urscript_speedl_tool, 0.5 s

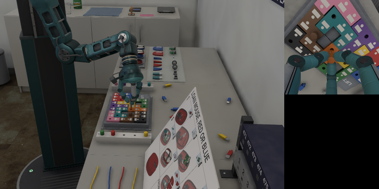R -42 613 1098, 0 100 0, -26 0 96, 10, tips 0 -14 152, 11 6 152, -11 6 152. Base. Camera 687, 0 47 88, 100 0 0

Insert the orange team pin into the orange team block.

speedl(in_tool([-0.001, 0.003, 0.008, 0.03, 0.00, 0.00]), a=5)
rq_move(255)
set_thumb([0.000, 0.000, 0.000])
set_index([0.000, 0.000, 0.000])
set_middle([0.000, 0.000, 0.000])
set_base([0.000, 0.000, 0.000])
